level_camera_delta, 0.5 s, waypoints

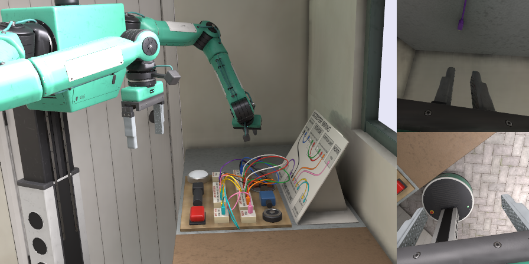R -136 296 1028, 0 100 0, -43 0 -90, 110. L 192 532 1833, 23 64 73, -95 0 30, 24. Base. Camera 671, -1 27 96, 100 5 0

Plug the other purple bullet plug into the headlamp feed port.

R501500500 L539635571500506500500 B500500500
